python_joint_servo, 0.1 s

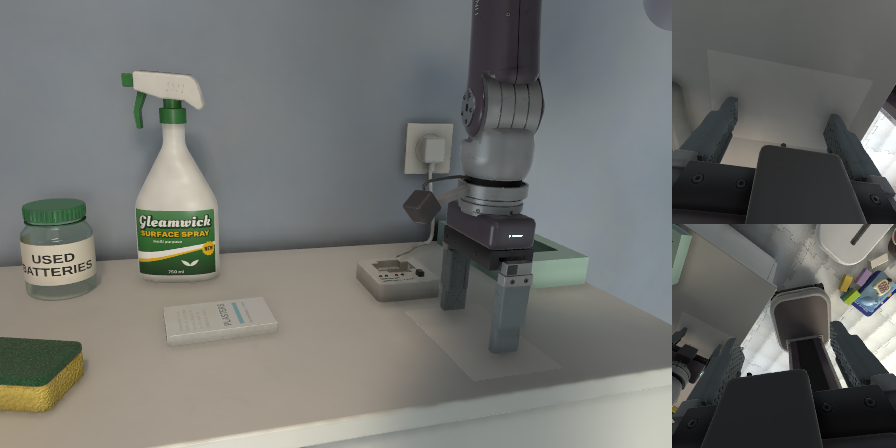R joints -36 27 32 80 0 41 36, 410 62 1033, 0 0 -100, 0 -100 0, 94. L joints 30 61 33 98 2 -12 -78, 300 330 783, 0 1 -100, -71 -70 0, 94. Torso joints 822. Camera -251 217 1030, 85 45 -26, 47 -88 3
right.servo_j([-0.623, 0.468, 0.558, 1.404, -0.001, 0.712, 0.623])
right.gripper.move(0.094)
left.servo_j([0.526, 1.058, 0.570, 1.711, 0.043, -0.202, -1.357])
left.gripper.move(0.094)
torso.move(0.822)

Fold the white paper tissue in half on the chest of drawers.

right.servo_j([-0.623, 0.467, 0.559, 1.405, -0.001, 0.712, 0.623])
left.servo_j([0.527, 1.095, 0.572, 1.679, 0.040, -0.212, -1.355])
